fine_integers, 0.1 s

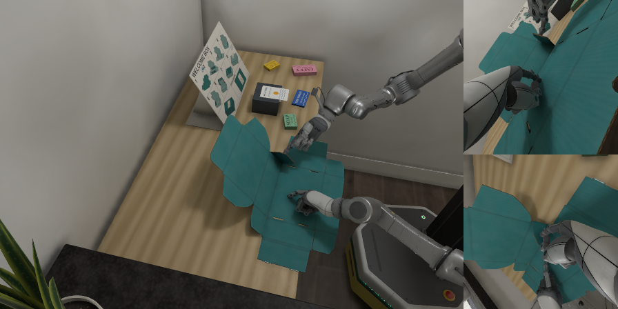R 653 -21 904, 47 88 -9, 31 -26 -92, 0, tips 27 85 102, 31 120 130, 6 44 70, -11 41 63. L 626 156 775, 40 3 -92, -70 65 -29, 0, tips 27 -85 102, 31 -119 131, 5 -44 70, -11 -40 63. Base. Camera 818 812 1806, 5 -66 -75, -100 -7 0
65335,-2074,90387,-17062,751,-6719,0,2722,8545,10210,3107,11991,13047,558,4354,7043,-1086,4098,6323,62629,15617,77456,-11607,24917,-2089,0,2726,-8546,10165,3134,-11931,13055,532,-4390,6995,-1083,-4042,6312,0,0,0

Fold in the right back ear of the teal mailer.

65347,-2081,90394,-17038,736,-6726,0,2683,8561,10232,3107,11591,13147,600,4315,6960,-1079,4020,6321,62782,15846,76829,-11234,25202,-1636,0,2745,-8554,10278,3325,-10926,13457,554,-4361,6980,-1099,-4030,6299,-7,8,4
